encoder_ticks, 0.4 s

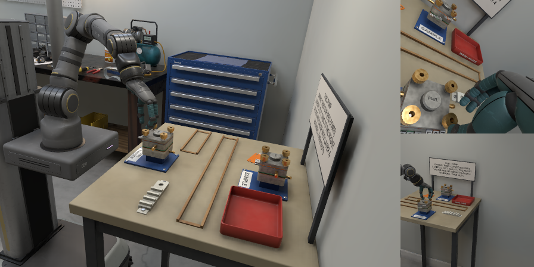R joints 86 -29 57 116 29 44 -7, 438 -104 128, 0 0 -100, 86 -52 0, 28, tips 13 19 105, 17 60 105, 4 60 105. Torso joints 424. Base. Camera 760 -772 420, -22 89 -39, 96 28 9
3026,1717,2700,3372,2378,2552,1963,28,13,19,105,17,60,105,4,60,105,424,0,0,2048

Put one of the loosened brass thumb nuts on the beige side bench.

3077,1660,2745,3365,2367,2573,2077,28,12,19,105,17,60,105,4,60,105,424,0,0,2048
